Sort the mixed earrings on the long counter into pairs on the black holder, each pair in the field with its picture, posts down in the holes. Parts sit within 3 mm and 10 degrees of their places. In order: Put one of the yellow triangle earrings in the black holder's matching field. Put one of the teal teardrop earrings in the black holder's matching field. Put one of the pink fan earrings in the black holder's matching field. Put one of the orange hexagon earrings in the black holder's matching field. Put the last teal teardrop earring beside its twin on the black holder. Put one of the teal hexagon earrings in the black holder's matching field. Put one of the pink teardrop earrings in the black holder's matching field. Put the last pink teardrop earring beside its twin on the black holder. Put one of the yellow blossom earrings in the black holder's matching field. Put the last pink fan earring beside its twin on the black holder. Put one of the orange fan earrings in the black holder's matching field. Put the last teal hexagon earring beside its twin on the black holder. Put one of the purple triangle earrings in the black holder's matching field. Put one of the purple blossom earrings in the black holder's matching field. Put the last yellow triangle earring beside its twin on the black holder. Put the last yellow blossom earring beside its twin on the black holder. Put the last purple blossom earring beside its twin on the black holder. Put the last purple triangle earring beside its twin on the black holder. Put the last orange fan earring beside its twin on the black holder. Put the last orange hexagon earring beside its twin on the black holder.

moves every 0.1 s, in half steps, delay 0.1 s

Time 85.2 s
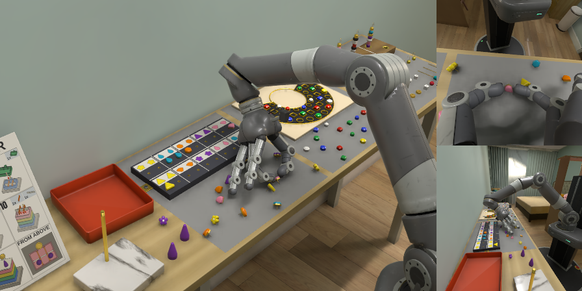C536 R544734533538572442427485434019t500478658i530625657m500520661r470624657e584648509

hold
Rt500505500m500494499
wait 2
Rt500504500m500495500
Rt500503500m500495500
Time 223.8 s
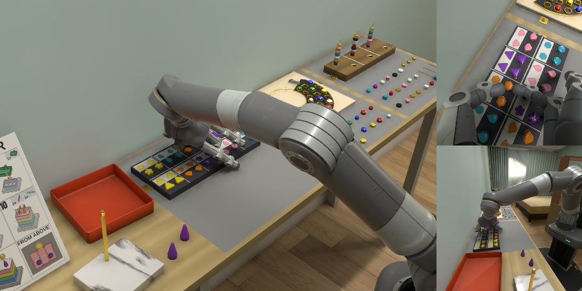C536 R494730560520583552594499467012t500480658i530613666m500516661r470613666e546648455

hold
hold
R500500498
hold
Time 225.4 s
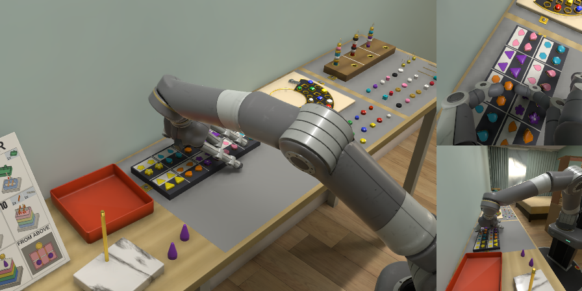C536 R494730560520583552594499467019t500477658i530623658m500520661r470623659e546648454

R501472492498502500500r500501499
R502454480496506500500t500501500
R503452462494514499500i500501499
R503466442490522495500
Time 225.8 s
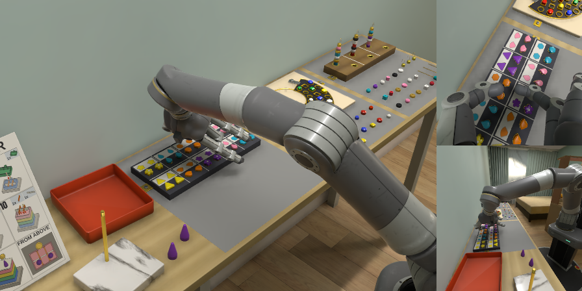C536 R494723557521584550593498463019t500478658i530624658m500520661r470623658e547646454

R502488428487526493500r500502498
R503504423488526495500
R505514435490524497500
R504520455492518497500r500503497e492508501
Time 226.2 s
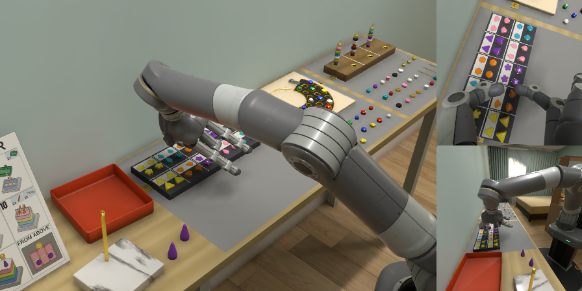C536 R495721541532587538585492447019t500478658i530625657m500520661r470623659e546647450

R502520474494510497500
R501512492
R500506498
hold
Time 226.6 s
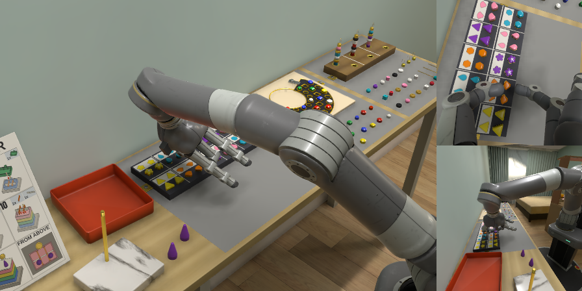C536 R495724536536587533581489442019t500478658i530625657m500520661r470623659e545648450

hold
hold
R500510500
R500520500
R500524500
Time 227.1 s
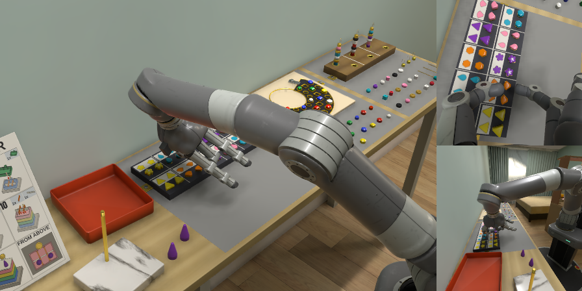C536 R495725536536588533581489442019t500478658i530625657m500520661r470623659e545648450

R502522502
R502518502
R500510500
R500506500
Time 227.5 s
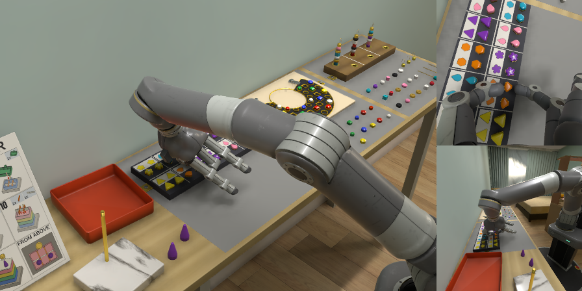C536 R496730536536588533581489442019t500478658i530625657m500520661r470623659e544650450

R500504500
hold
hold
Rt500505500m500494500r500502498
hold
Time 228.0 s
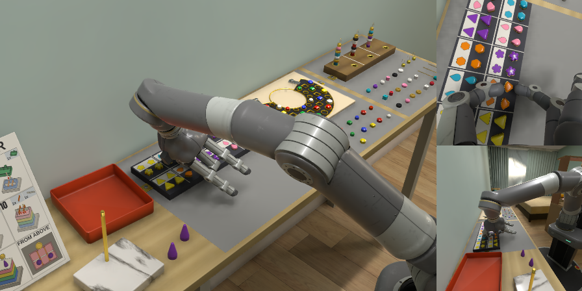C536 R496731536536588533581489442018t500478658i530625657m500520661r470622659e543650450

hold
Rt500504500m500494500
Rt500499500m500494500
Rt500500499i500498502m500497498r500502498
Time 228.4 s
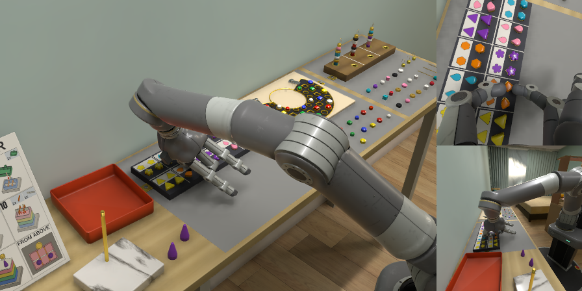C536 R495731536536588533581489442009t500482659i530625657m500515661r470622660e543650450

Ri500496504r500499500
Ri500495504r500499501
Ri500496504r500499501
Ri500497503
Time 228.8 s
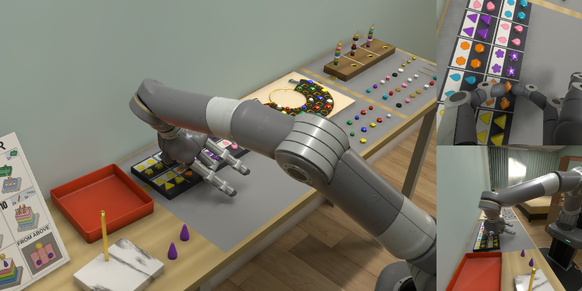C536 R496731536536588533581489442009t500481658i530620661m500514660r470618663e543650450

R500500500500502500500i500495504
R500500500500506500500i500498502
R500498500500510500500
R500498500500516500500
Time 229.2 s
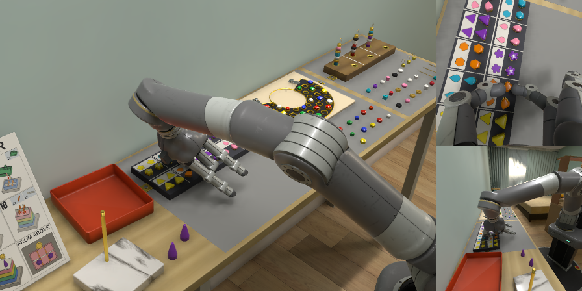C536 R495731536537588532579489440009t500481658i530615666m500514660r470619662e543650450

R500500502500518500500
R500500502498512500500
R500500500498506500500
hold
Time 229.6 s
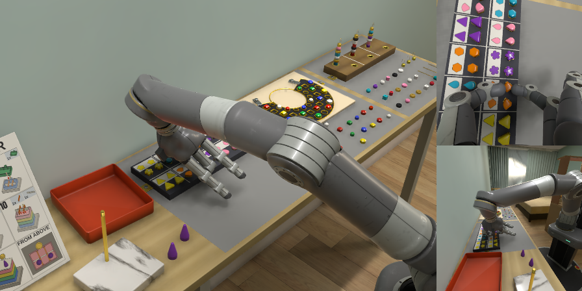C536 R496731536540588527572488432009t500481658i530616664m500514660r470619662e541653452

Rt500502499r500499501
hold
hold
Rt500501500i500501499m500499500
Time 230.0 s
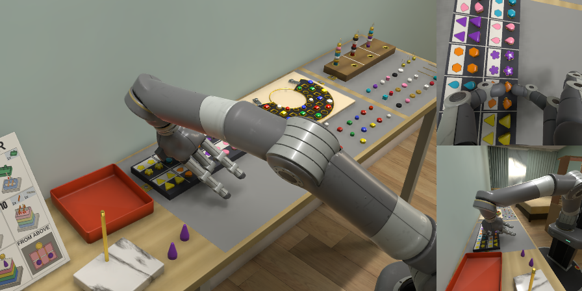C536 R495731536540588527572488431009t500481658i530616664m500514660r470618663e540654453

Rt500499500i500501500m500499500r500501500
Rt500498500m500502500
Rt500497500i500501499m500503500
Rt500494500i500503498m500508500r500502498
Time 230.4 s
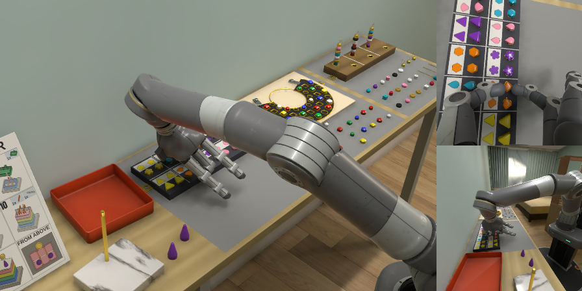C536 R495731536540588527572488431011t500480658i530616664m500514660r470618663e540654453

Ri500505496m500508500r500504496
Rt500497500i500506495r500505495
Ri500505495r500505496
Ri500504496
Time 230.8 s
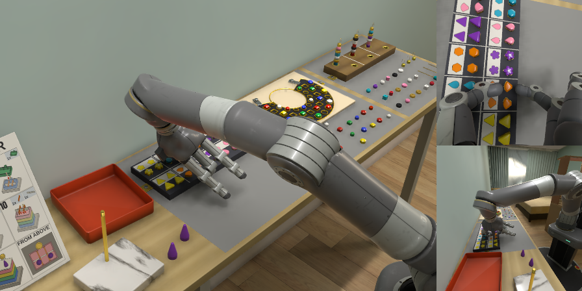C536 R495731536540588527572488431023t500476658i530621660m500522660r470617663e541654453

Rr500505496
R500496500r500505496
R500488500
R500466500500498500500
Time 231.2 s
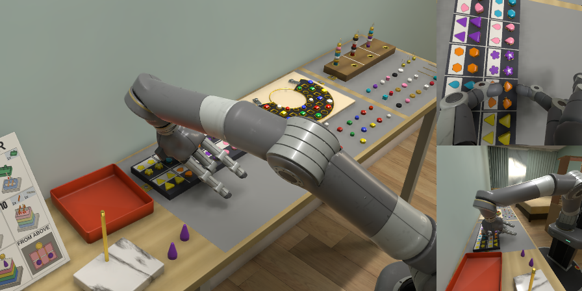C536 R495730536540588527572488431024t500475658i530624657m500523660r470623659e541653453

R500434498500494500500
R497408492502480502500
R497394484502462504500
R496402478501444506500
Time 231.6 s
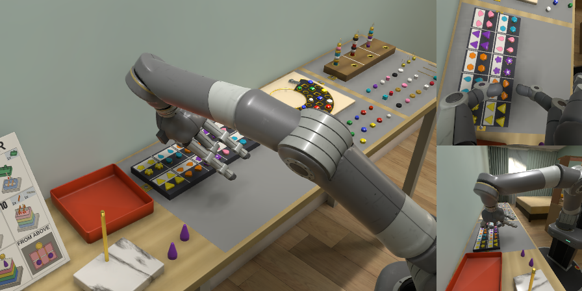C536 R495714535535588532580490441024t500475658i530624657m500523660r470625657e545648451

R494426476499432506500
R494456474499428506500
R492480475499426506500
R492494475499426506500
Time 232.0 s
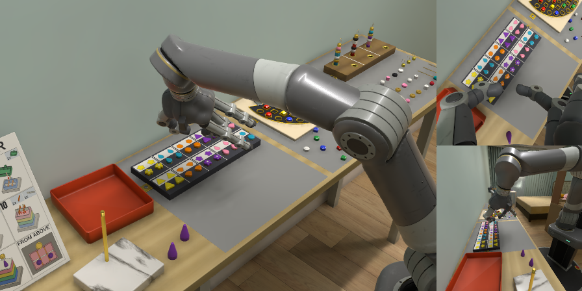C536 R493700530510590543599494489024t500475658i530624657m500523660r470625657e564632445

R492500477497426506500
R494502478497430506500
R494504482496440504500
R495508484496456502500
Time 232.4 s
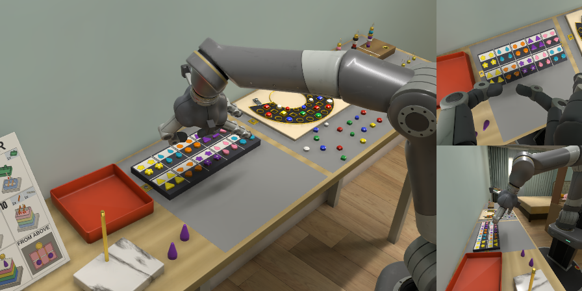C536 R491700525483590540590498544024t500475658i530624657m500523660r470625657e584623447

R495512492496474502500
R498512498498488502500
R500508500
R502502500
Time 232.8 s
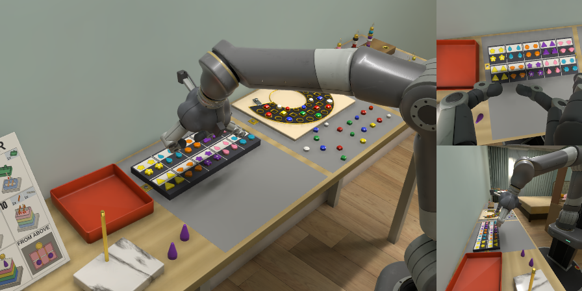C536 R490702523475590534581500559024t500475658i530624657m500523660r470625657e590621449

hold
hold
hold
hold
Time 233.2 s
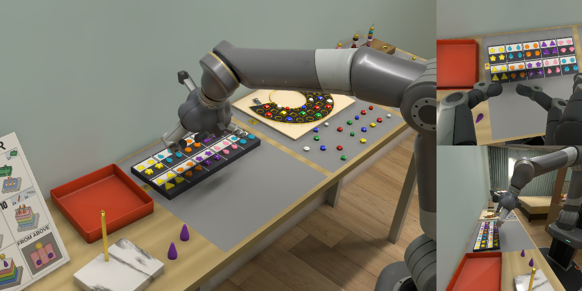C536 R490702523475591534581500559024t500475658i530624657m500523660r470625657e590621449

hold
hold
hold
hold
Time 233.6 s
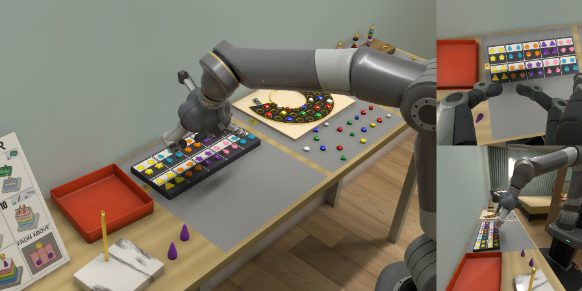C536 R490702523475591534581500559024t500475658i530624657m500523660r470625657e590621449

hold
hold
hold
hold
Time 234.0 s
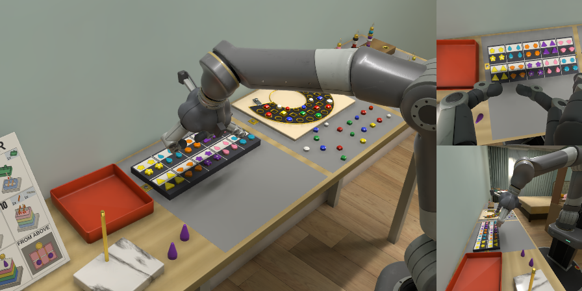C536 R490702523475591534581500559024t500475658i530624657m500523660r470625657e590621449

done
